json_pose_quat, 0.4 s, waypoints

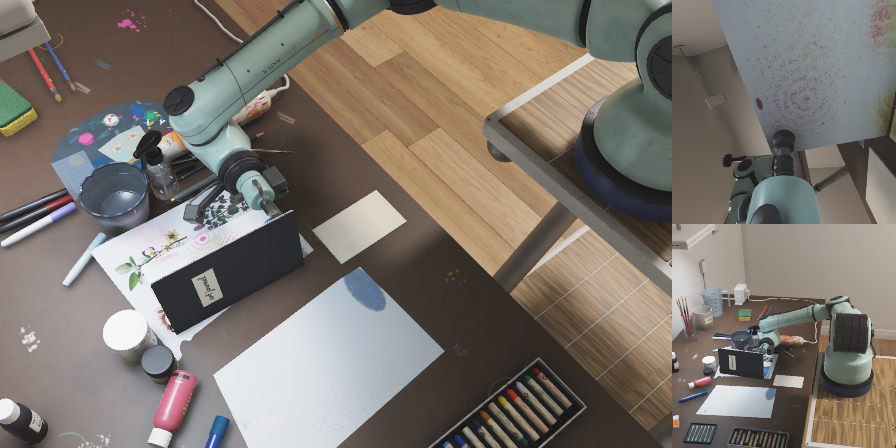R 630 -321 112, 8 99 11, 1 11 -99, 0. Camera 850 110 843, -32 -44 -84, -80 60 -1
{"arm": {"position": [0.630, -0.321, 0.112], "rotation": [0.745, -0.666, 0.025, -0.029], "gripper": 0.000}}

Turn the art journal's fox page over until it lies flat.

{"arm": {"position": [0.629, -0.320, 0.113], "rotation": [0.742, -0.669, 0.025, -0.029], "gripper": 0.040}}
